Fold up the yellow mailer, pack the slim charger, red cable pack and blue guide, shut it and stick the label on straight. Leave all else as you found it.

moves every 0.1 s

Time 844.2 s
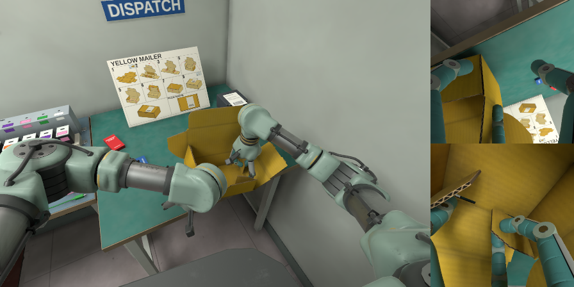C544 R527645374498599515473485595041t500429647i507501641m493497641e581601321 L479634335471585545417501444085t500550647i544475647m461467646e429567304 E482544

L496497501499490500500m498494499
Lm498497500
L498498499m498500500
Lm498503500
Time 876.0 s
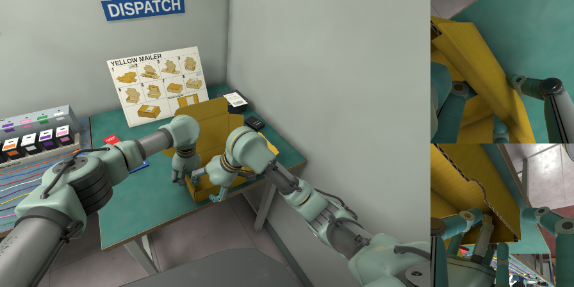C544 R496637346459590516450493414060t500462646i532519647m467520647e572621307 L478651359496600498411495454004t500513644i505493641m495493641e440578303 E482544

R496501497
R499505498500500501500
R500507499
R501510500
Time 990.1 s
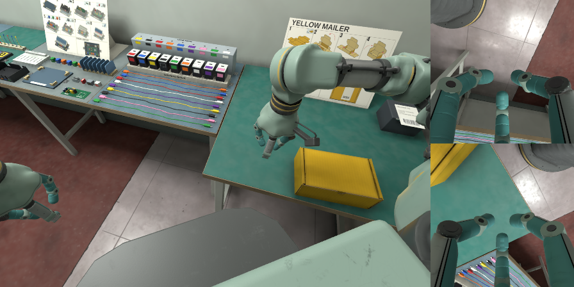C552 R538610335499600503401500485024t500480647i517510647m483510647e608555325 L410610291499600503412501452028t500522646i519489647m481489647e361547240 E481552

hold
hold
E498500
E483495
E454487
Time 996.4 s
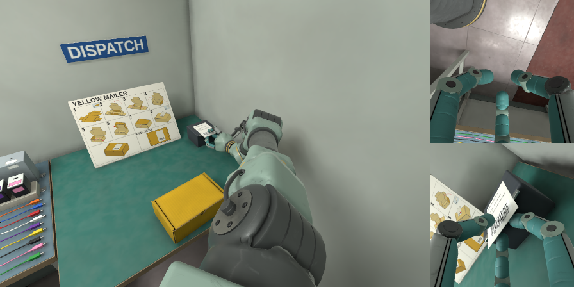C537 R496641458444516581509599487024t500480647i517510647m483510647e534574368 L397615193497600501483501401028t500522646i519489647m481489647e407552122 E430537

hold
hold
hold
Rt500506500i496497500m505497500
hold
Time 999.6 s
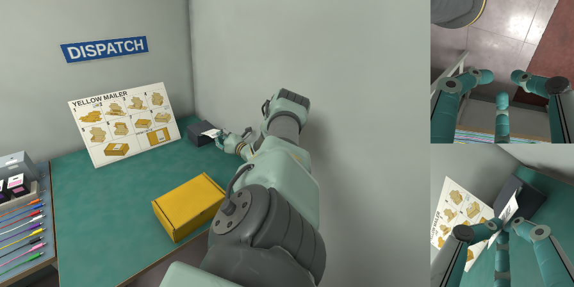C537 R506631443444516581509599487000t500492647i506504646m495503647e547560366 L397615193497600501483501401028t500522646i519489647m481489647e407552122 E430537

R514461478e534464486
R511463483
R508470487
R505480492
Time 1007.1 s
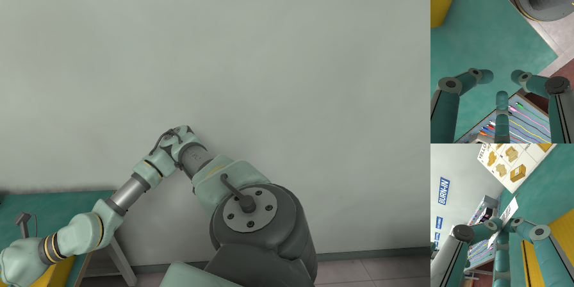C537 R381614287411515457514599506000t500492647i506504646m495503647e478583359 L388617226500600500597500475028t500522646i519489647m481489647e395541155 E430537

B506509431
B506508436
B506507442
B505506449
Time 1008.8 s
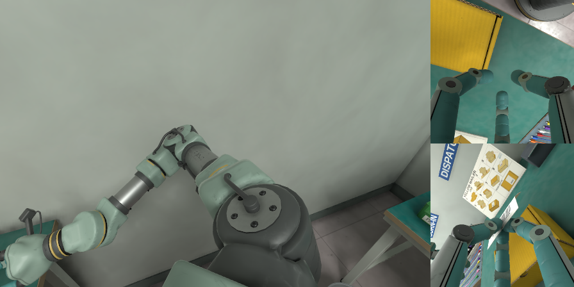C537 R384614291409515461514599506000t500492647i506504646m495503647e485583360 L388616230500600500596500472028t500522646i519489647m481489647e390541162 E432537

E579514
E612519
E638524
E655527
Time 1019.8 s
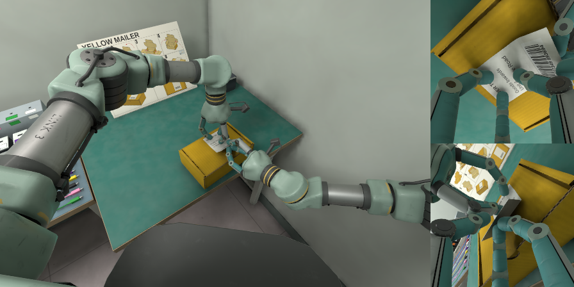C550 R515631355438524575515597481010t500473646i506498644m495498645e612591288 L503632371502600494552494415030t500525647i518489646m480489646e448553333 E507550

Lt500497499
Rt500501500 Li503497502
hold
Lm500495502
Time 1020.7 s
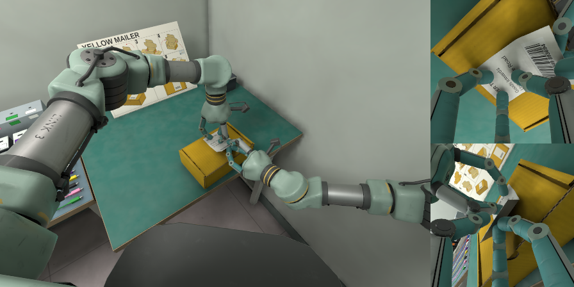C550 R515631355438524575515597481010t500474646i506498644m495498645e612592288 L503632371502600494552494415028t500522646i518489646m481489646e448553333 E507550

Li504497503
hold
hold
R500499498
R501499497 Li505497502
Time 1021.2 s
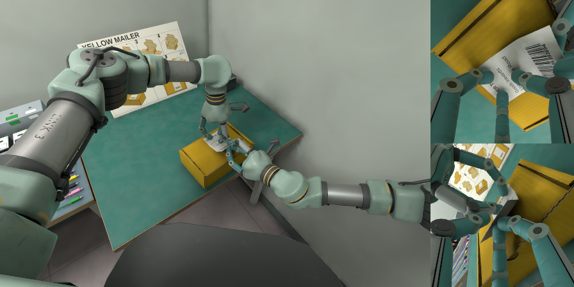C550 R515631356438524575515597481010t500474646i506498644m495498645e612592288 L503632371502600494552494415028t500522646i518489647m481489647e448552333 E507550

R502499496
R503499495
R505499493 Li505497502
R506498492
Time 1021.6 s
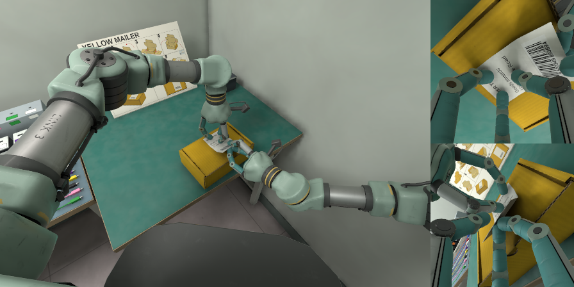C550 R516631354438524575515597481010t500474646i506498644m495498645e613592287 L503632371502600494552494415028t500522646i519489646m481489647e448552333 E507550

R508498490 Li505497502m500494501
R508497489e509496494
R508497489e509496494
R507497491e507496495 Li506496503m500494502
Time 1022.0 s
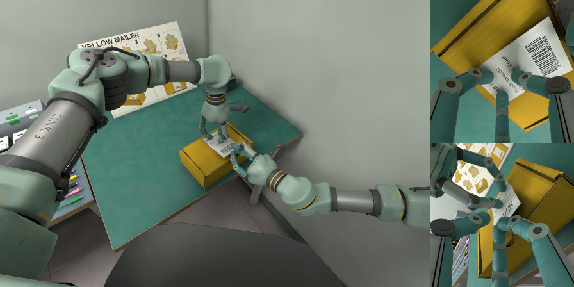C550 R518631351438524575515597481010t500474646i506498644m495498645e616591285 L503632371502600494552494415028t500522646i519489646m481489646e448552333 E507550

R504498494
hold
Li506497503
hold
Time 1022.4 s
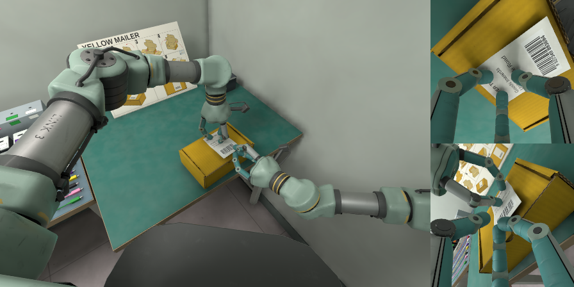C550 R520630349438524575515597481010t500474646i506498644m495498645e617590284 L503632371502600494552494415028t500522646i519489646m481489647e448553333 E507550

hold
R510496501t500501500i516513502m484513501 Lt500498499i499501500m503501499
R521493502t500496500i522516502m477517501 L499507498500500499500t500489496i487507494m513508494
R531489505i520515502m479516502 L499507497501500499500t500481491i476514486m524514486
R535487507 Lt500477487i471516480m528516480
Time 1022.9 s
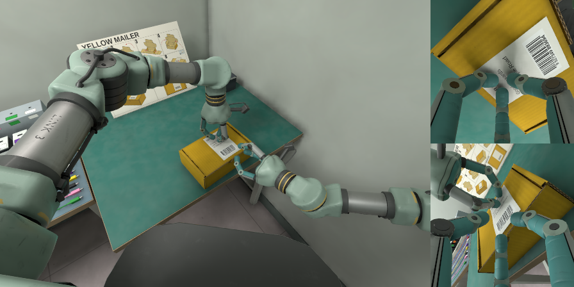C550 R525629350438524575515597481037t500471646i523511646m478511646e621588280 L503634371503600494552494415003t500512642i508496641m493496641e448553332 E507550

R536485510i503504500 L500501495502500499500t500486492i482510488m517510488
R536484514 L500499495502500500500t500511506i511492507m489492507
R536483519 L503499493i512492507m488492507
R537482522 L505500490502501501500
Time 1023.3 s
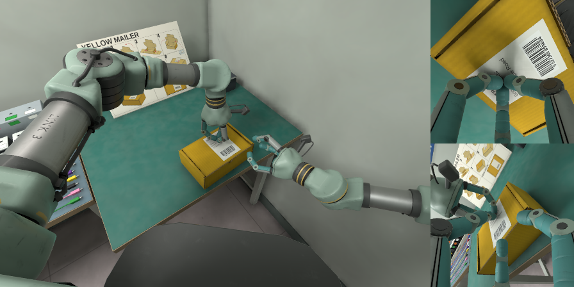C550 R536625354438524575515597481045t500470646i526515646m473515647e627583276 L503633370503600497552495415007t500514644i509495643m491495642e447552333 E507550

R535482524 L508503487t500508504i510495505m490494505
R531483523 L510504484501500501500i509496504m491495504
R522487517 L512505482501500501500i508497504m491497504
L512506481i507498504m491499504
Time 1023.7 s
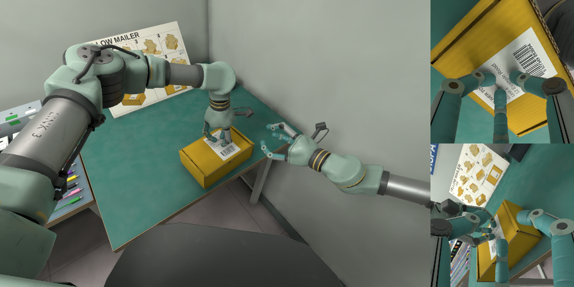C550 R546620361438524575515597481045t500470646i526515646m473515647e630579273 L506633367502600499552498415021t500520647i515489645m486488645e448551333 E507550

L513506480500500501500i507499504
L513507480m493501503
R499499500 L514508479t500498499i506502502m493502503
L514508479499501500500i506503502m494504503
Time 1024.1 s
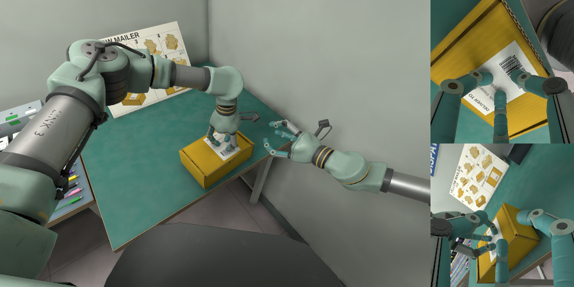C550 R548619362438524575515597481045t500470646i526515646m473515647e631579272 L510633362500600501553500415027t500521648i516487647m483487647e450549333 E507550

L512508481i506504501m495505502
L509508484499500500500
Li504503501m496506502
L503506492i503503501m496506502
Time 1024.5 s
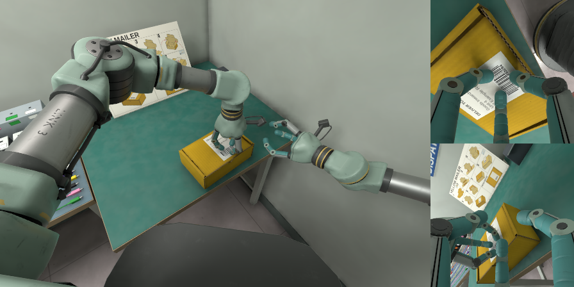C550 R548619362438524575515597481045t500470646i526515646m473515647e631579273 L513633359499600501552501415026t500520647i519489648m482487647e452548333 E507550

L502498493i502503500m496507501
L502488494i501503500
L501476494499503499500i500502500
L497464494500506500500i498500500m500501500
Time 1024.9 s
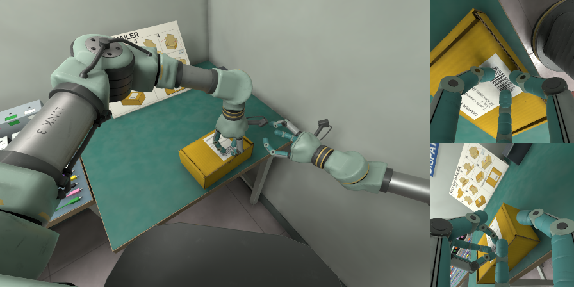C550 R547619362438524575515597481045t500470646i526515646m473515647e630579272 L514631357500600500552500415026t500520647i520492648m479494648e452546332 E507550

L487460485501513501500i497499499m504497499
L475460474502520502500i497498499
L457463457502526503500m503497499
L444465444502528504500
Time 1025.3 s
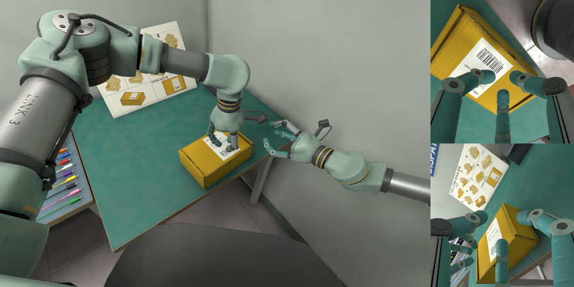C550 R547619362438524575515597481045t500470646i526515646m473515647e630579272 L508619350498600502536503407023t500519647i517491647m483491647e444537331 E507550

L439471439502525504500
L441477441502520503500
L445481445501517503500
L448483449501515502500
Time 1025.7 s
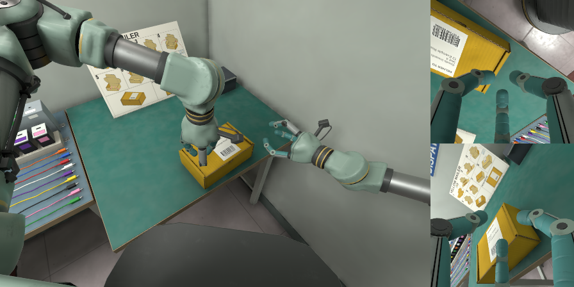C550 R548619362438524575515597481045t500470646i526515646m473515647e631579272 L490611333496600506512506401023t500519647i517490647m483490647e426527327 E507550

L455486456500513502500e459490484
L463489464500510502500e467494486
L476493476
hold
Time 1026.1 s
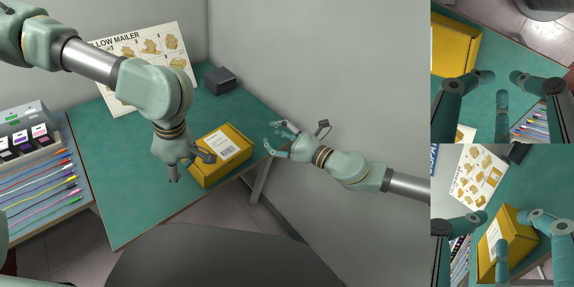C550 R548619362438524575515597481045t500470646i526515646m473515647e631579272 L478607321495600507499507400023t500519647i517490647m483490647e415524322 E507550

L495498494
hold
hold
hold
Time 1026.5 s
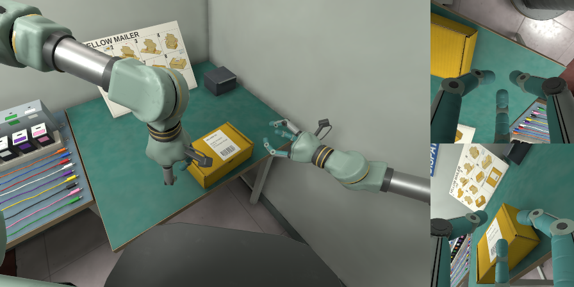C550 R548619362438524575515597481045t500470646i526515646m473515647e631578272 L476606319494600507499507400023t500519647i517490647m483490647e414524321 E507550

hold
hold
R499498499
R499497498
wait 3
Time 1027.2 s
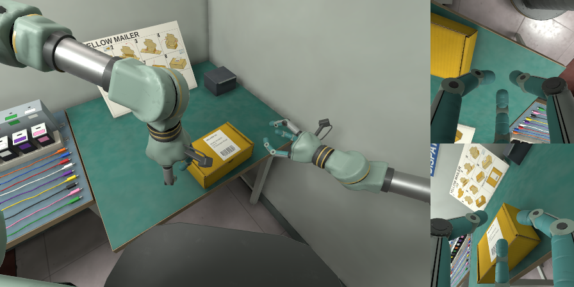C550 R548619362438524575515597481045t500470646i526515646m473515647e631578272 L477606319494600507499506400023t500519647i517490647m483490647e414523321 E507550

hold
R503486500t500491500i508504500m493504500 Lt500508500i507496500m493496500
R507473502t500490500i509505500m492505500 Lt500511500i510494500m490494500
R511461503
R512457503 L499499499i505497500
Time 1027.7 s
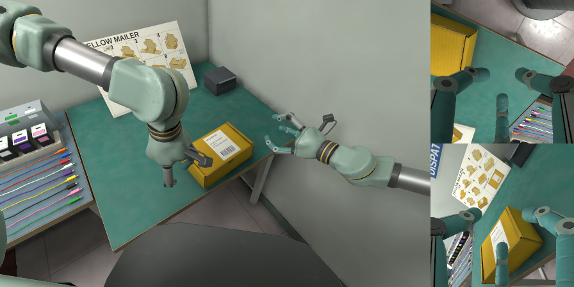C550 R549613363438524575515597481062t500461646i534519646m467519647e633573272 L477606319494600507499506400041t500529647i525486647m475486647e414524321 E507550

R513456503m498501500
R512458503
R509469502
hold
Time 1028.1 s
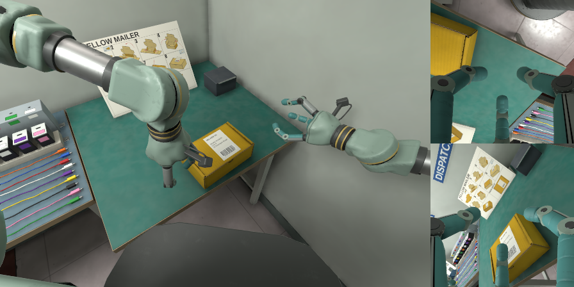C550 R553600364438524575515597481065t500460646i535520646m465520647e636562272 L476606319494600507499507400045t500530647i526485647m473485647e414524321 E507550

R501492500
hold
hold
hold
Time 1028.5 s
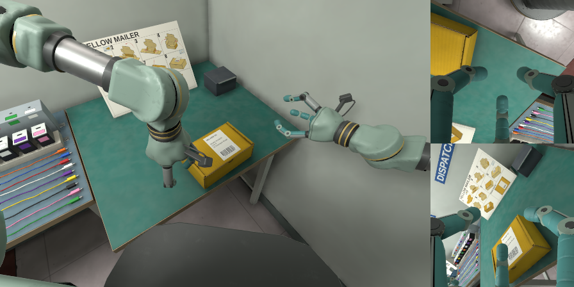C550 R554599364438524575515597481065t500460646i535520646m465520647e636561271 L476606319494600507499506400045t500530647i526485647m473485647e414524321 E507550

hold
hold
hold
hold
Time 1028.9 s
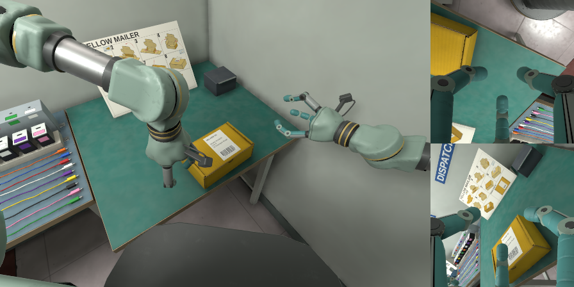C550 R554599364438524575515597481065t500460646i535520646m465520647e636561271 L476606319494600507499506400045t500530647i526485647m473485647e414524321 E507550

hold
hold
hold
hold
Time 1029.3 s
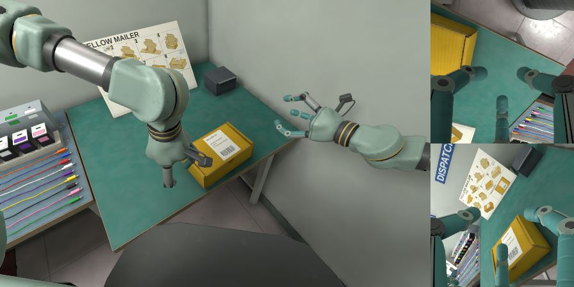C550 R554599364438524575515597481065t500460646i535520646m465520647e636561271 L476606319494600507499506400045t500530647i526485647m473485647e414524321 E507550

done
